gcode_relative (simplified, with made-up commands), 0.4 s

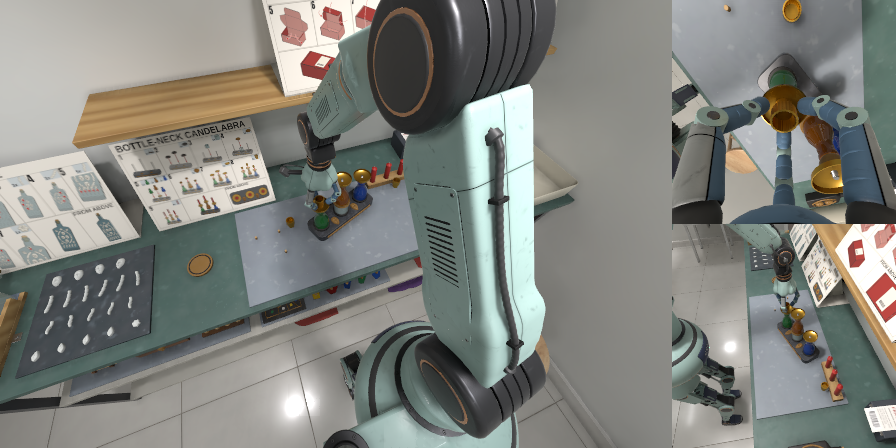R 479 75 176, 4 4 -100, 64 -77 0, 35, tips 0 -26 147, 22 12 147, -22 13 147. Base. Head -20 57. Camera 35 186 746, 51 -19 -84, -35 -94 0

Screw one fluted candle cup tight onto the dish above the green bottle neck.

G91 G1 X0.0 Y0.0 Z0.0 A-3.2 B-0.8 C51.5 S35.0
